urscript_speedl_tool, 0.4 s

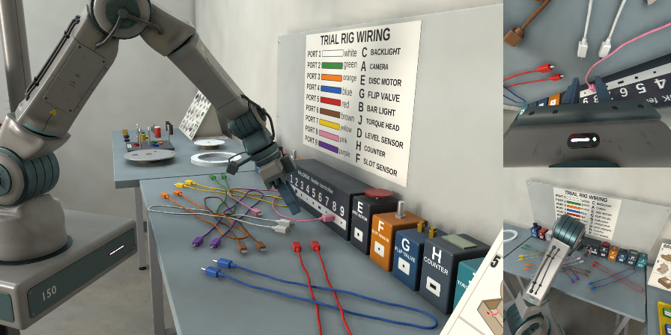R 100 322 942, 49 87 -7, 16 -1 99, 30. Base. Camera 1237, 0 24 97, 100 0 0

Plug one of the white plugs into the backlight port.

speedl(in_tool([0.078, -0.003, -0.017, 0.35, -0.01, 0.62]), a=5)
rq_move(186)
set_base([0.000, 0.000, 0.000])
